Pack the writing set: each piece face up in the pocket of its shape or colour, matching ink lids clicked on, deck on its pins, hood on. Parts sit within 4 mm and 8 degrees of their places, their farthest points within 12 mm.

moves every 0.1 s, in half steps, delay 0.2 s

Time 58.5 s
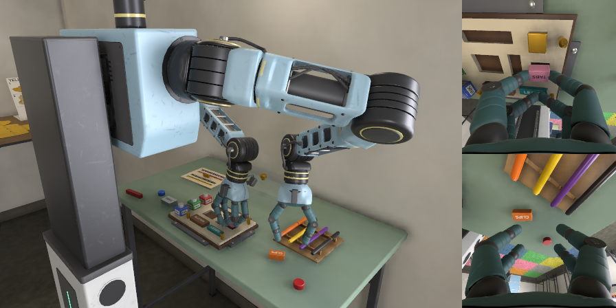C520 R537619421494596471598500478051t518467631i519534631m481533631r481467631e559527374 L496627452481598496569510429023t519520630i519480630m481494626r481505626e461542507

R496500502 L494500502
R494500502 L495500504
hold
R496498502
hold
Lt500481493i500531484
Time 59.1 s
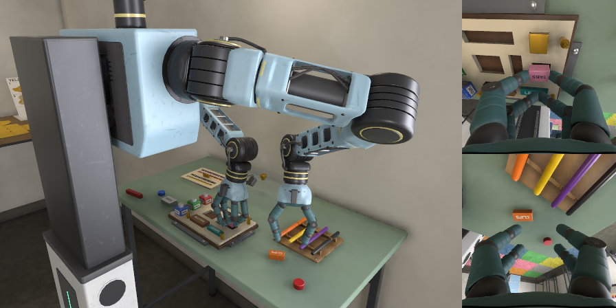C520 R536619422494596471598500478051t518467631i519534631m481533631r481467631e559528374 L496627452481598496570510429023t519520630i519480630m481494626r481505626e461542508

hold
L497500497
hold
L496502495502498499500
L497504497
L497506497
L496506500
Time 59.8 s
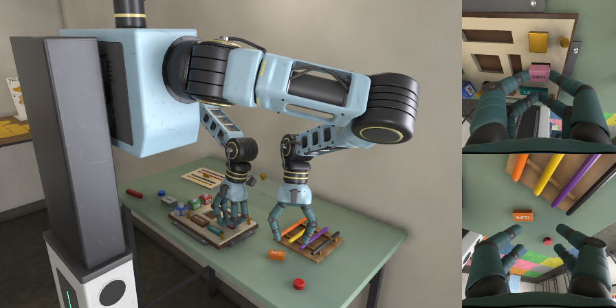C520 R536619422494596471598500478051t518467631i519534631m481533631r481467631e559528374 L496627452482598496570510429023t519520630i519481630m481494626r481505626e461542508

L497504499
L497504497
L498502496494500501500
L498502501486500502500
L498504505477500503500
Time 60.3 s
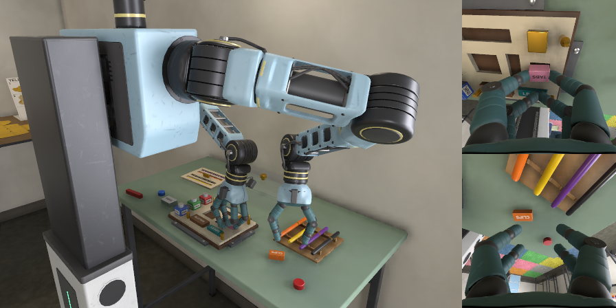C520 R536619422494596471598500478051t518467631i519534631m481533631r481467631e559528374 L496628451482598496570510430023t519520630i519480630m481494626r481505626e461543507

L499504507473500503500
L497504508477500503500
L498504505486500502500
hold
hold
